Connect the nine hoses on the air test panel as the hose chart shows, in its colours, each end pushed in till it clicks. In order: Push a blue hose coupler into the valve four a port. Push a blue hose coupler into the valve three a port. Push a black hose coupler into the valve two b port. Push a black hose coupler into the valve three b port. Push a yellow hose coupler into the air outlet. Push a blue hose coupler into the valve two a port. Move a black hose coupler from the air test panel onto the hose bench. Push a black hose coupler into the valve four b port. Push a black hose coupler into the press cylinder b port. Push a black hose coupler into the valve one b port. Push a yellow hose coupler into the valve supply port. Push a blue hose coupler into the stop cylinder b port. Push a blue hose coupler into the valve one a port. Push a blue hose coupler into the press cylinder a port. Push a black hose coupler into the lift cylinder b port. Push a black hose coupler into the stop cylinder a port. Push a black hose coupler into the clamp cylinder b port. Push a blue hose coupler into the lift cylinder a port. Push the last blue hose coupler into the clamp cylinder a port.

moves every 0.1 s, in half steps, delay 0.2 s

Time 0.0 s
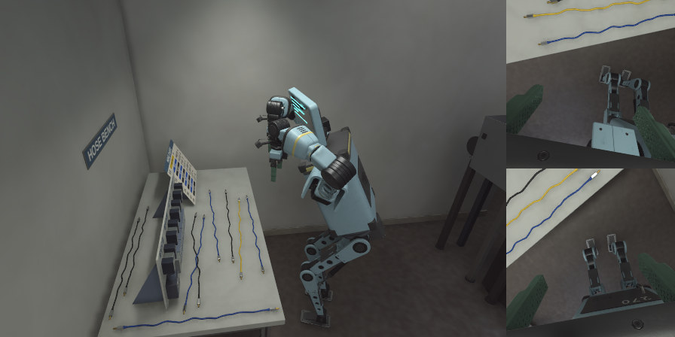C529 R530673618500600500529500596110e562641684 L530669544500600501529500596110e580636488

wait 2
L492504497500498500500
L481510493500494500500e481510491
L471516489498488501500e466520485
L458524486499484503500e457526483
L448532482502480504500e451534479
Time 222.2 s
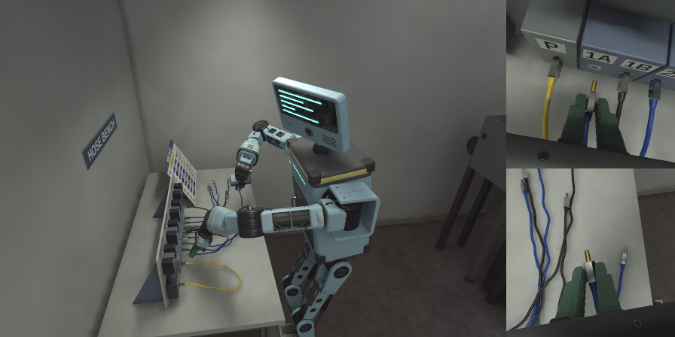C529 R484737616487587548596500527014e517664658 L432755506450586492485500599014e502670459

L480500494
L480500494
L480500496
L480498494500500504500
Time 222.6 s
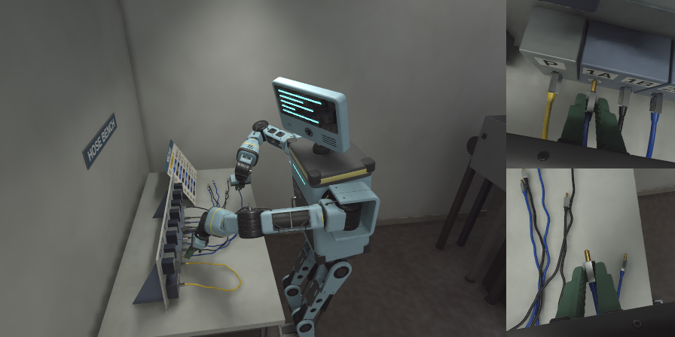C529 R484737616487587548596500527014e517664658 L428755505449586492486500599014e502671460

L476498491
L475498489498498505500
L473496488499498507500
L472496487
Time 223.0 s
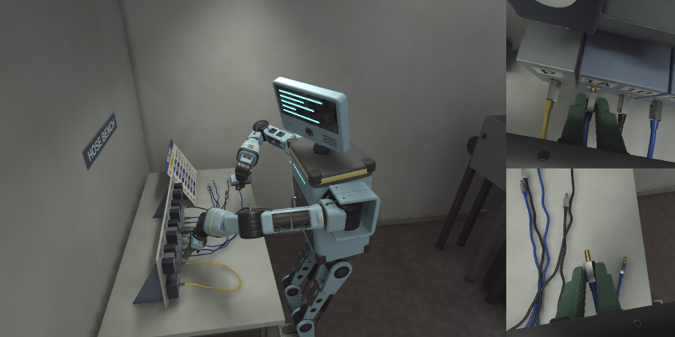C529 R484737616486587548596500527014e517664658 L427755505449586493485500599014e502672461

L479496488
L480496490
L491498495499498503500
L503500501500500500500
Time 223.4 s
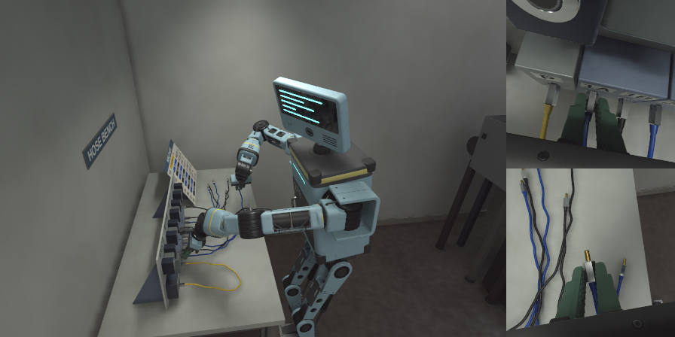C529 R484737616486587548596500527014e517664658 L426755504449585493485499599014e502673461

L505500502499500498500
hold
R503500501
hold
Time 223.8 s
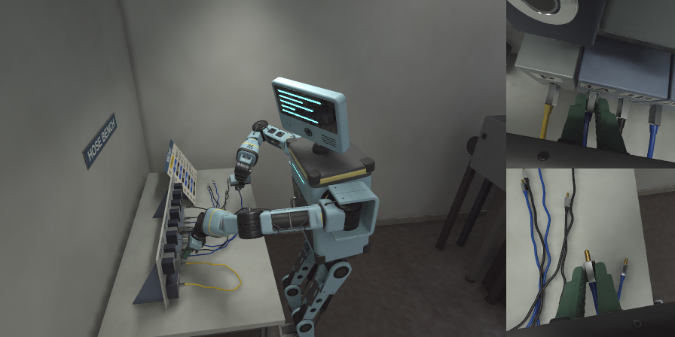C529 R483737616487587548596500527014e517664658 L426755505449586493485500599014e502672461

L500500500500500500500
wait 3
L502500499500500500511
L503500501
L505500502
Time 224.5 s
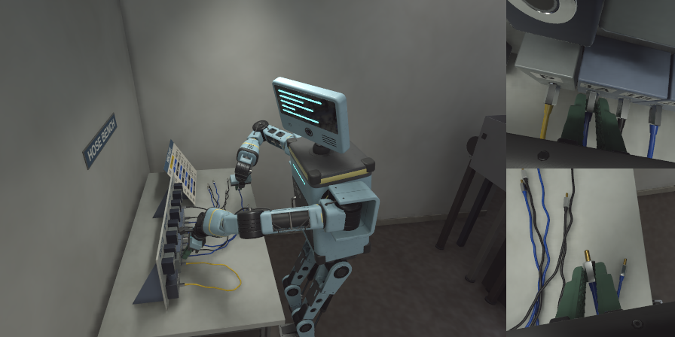C529 R484737616487587548596500527014e517664658 L426755505449586492485500599014e502672461

hold
L502498499500500500540
L506490499500500500540
L513478500499500498540
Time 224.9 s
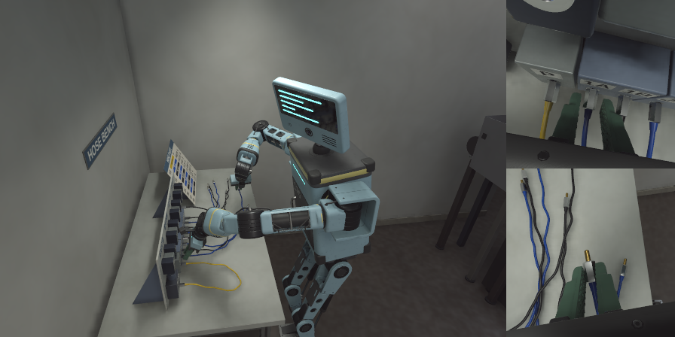C529 R484737616487587548596500527014e517664658 L426755505449586492485500599031e502672460

L527458505502496495540
L544436509505490487540
L555426505509482476528
L558428493511474466500
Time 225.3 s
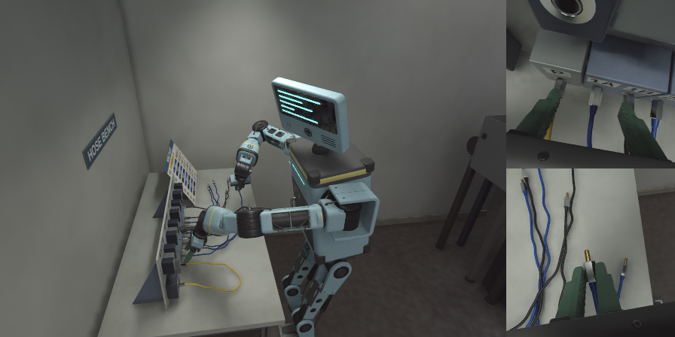C529 R483737616487587548596500527014e517664658 L430749504452587491482500598089e502665457

L559428488516468462500
L558430487518466459500
L557430485522464457500
L555428486525464460500
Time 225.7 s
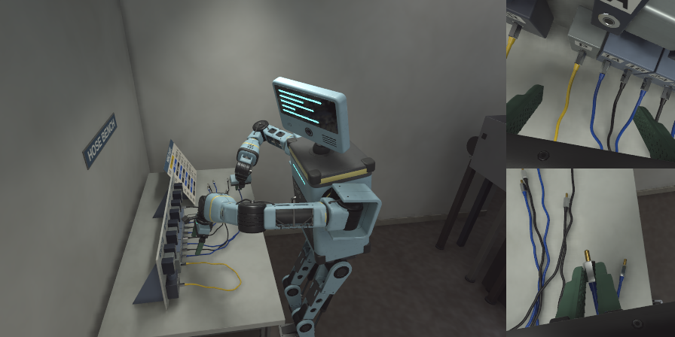C529 R484737616487587548596500527014e517664658 L444732503480598494460498592110e503656450

L552428485526464461500
L548424485529464462500
L543420484532464463500
L541420483533464467500
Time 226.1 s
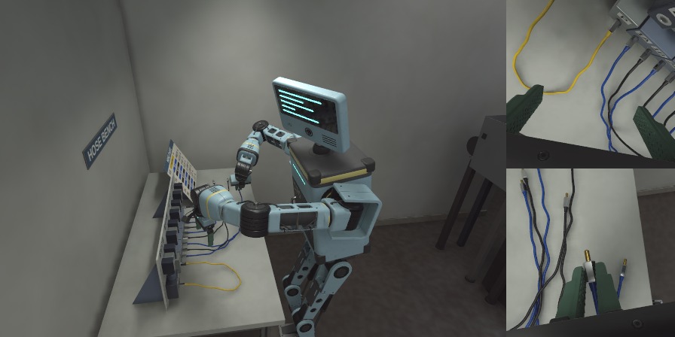C529 R484737616487587548596500527014e517664658 L454718500505599509439496579110e506653440

L538418482534462469500e527490439
L532418483535464471500e530492442
L528418485538464472500
L526420486538464473500
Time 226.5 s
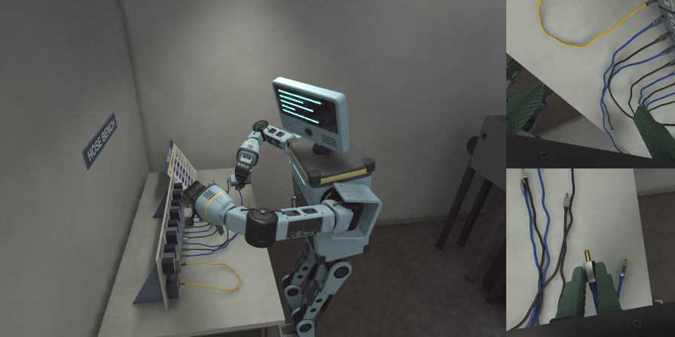C529 R484737616487587548596500527014e517664658 L463698496522589540418496556110e512651427

L522424485540466477500
L520424486544466480500
L519426485543466484500
L518424483544464486500e559516433
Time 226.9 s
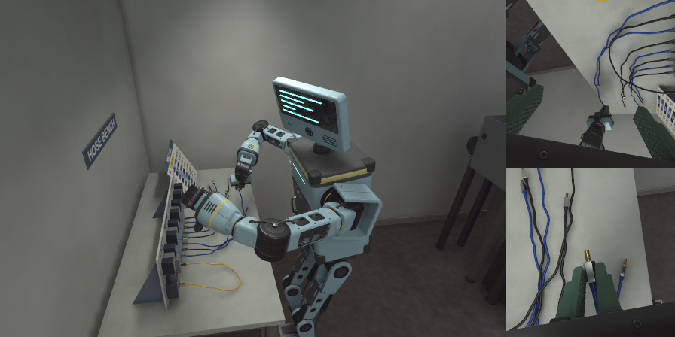C529 R484737616487587548596500527014e517664658 L468683493523571566406497535110e521654413

L518422483544466491500e564514438
L520422482541470494500e564514444
L519434485531476497500
L515454489521484497500
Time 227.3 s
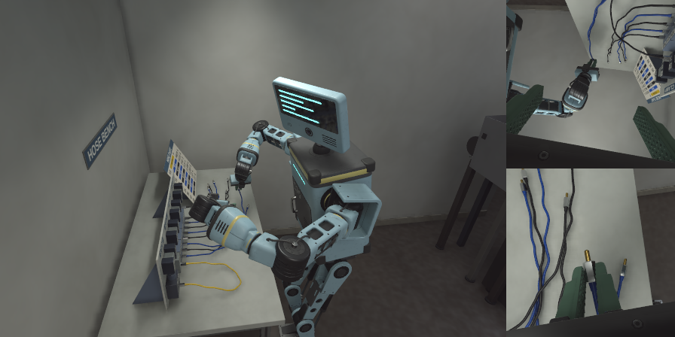C529 R484737616486587548596500527014e517664658 L473664488506541591400499507110e534657399

L508472494511492499500
L501490497504498500500
hold
hold
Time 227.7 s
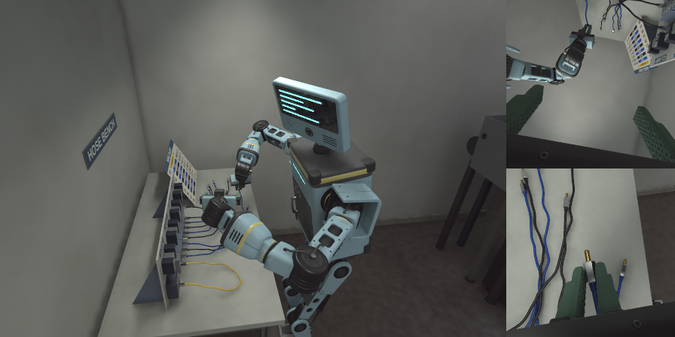C529 R484737616487587548596500527014e517664658 L475657487499532595400500499110e539658396

hold
B500501508
B499504523
B498508540
